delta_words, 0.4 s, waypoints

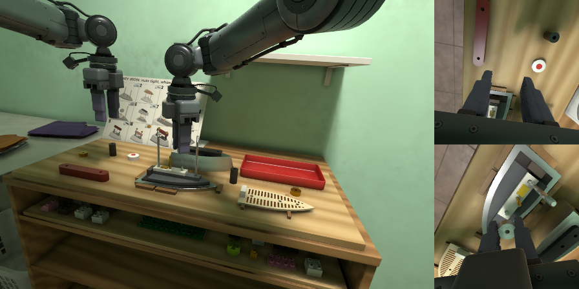R -80 196 557, 0 100 1, -53 -1 85, 24. L -294 141 622, 0 100 0, 24 0 97, 42. Base. Camera 321, 2 31 95, 100 -7 0

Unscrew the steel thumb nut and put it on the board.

R up 58 away 1 tipaway 0 close 24 L right 4 up 1 near 1 cw 1 close 3 B500500500
